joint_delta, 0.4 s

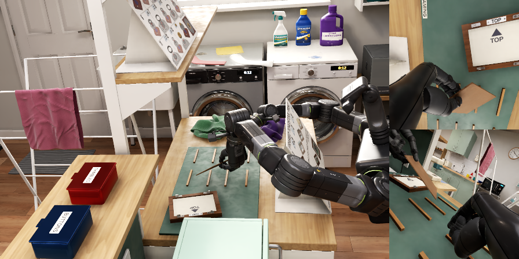R joints 102 42 -76 88 111 -33 -10, 653 -53 70, 16 57 -81, 60 59 53, 0, tips 22 44 81, 17 47 124, 6 43 75, -10 40 66, -23 39 60. L joints 143 39 -107 84 -64 85 11, 618 183 141, 66 -45 -60, 52 -31 80, 0, tips 15 -39 124, 24 -52 125, 6 -52 125, -10 -42 56, -22 -42 51. Torso joints 115. Base. Camera 52 1511 975, 41 -81 -43, -91 -41 -9

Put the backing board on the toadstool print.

R496499500498501501497500t500500500i500500500m500500500r500500501l500500500 L551490419511457494845500t502484494i498508497m500507496r500501500l501500500 T501 B500500500
